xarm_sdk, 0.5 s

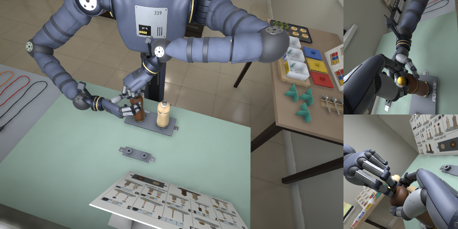R 348 -56 150, -50 86 0, 86 50 1, 47, tips 15 14 124, 24 75 126, 7 75 125, -10 43 56, -22 41 51. L 342 -53 184, -1 1 -100, -35 94 1, 24, tips 15 -27 125, 24 -66 125, 6 -66 125, -10 -40 66, -21 -39 59. Base. Camera 788 42 711, -55 8 -83, 1 100 9
right.set_servo_cartesian([347.7, -56.4, 150.0, 91.6, -89.6, -151.4])
right.set_gripper_position(413)
right.move_thumb(15.4, 13.5, 124.4)
right.move_index(23.8, 74.9, 125.5)
right.move_middle(6.7, 75.3, 125.1)
right.move_ring(-9.8, 42.6, 55.8)
right.move_little(-21.9, 41.5, 50.7)
left.set_servo_cartesian([342.2, -53.0, 184.4, 179.3, -0.2, -159.4])
left.set_gripper_position(209)
left.move_thumb(14.7, -27.3, 124.6)
left.move_index(23.9, -66.1, 125.5)
left.move_middle(6.3, -65.7, 124.8)
left.move_ring(-10.2, -40.4, 65.6)
left.move_little(-21.3, -38.8, 59.3)
base.move(0.0, 0.0, 0.0)

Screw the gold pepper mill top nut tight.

right.set_servo_cartesian([347.8, -57.1, 149.5, 89.2, -89.7, -149.0])
right.set_gripper_position(280)
right.move_thumb(17.9, 46.6, 116.4)
right.move_index(22.0, 58.3, 122.2)
right.move_middle(5.9, 58.1, 119.2)
right.move_ring(-9.9, 42.4, 56.2)
right.move_little(-21.2, 40.7, 51.3)
left.set_servo_cartesian([345.0, -54.5, 185.7, 179.5, 0.0, -99.2])
left.set_gripper_position(205)
left.move_thumb(14.8, -27.4, 124.7)
left.move_middle(6.3, -65.8, 124.8)
left.move_ring(-10.3, -40.6, 65.2)
left.move_little(-21.0, -38.8, 59.2)
base.move(0.2, 0.0, 0.0)
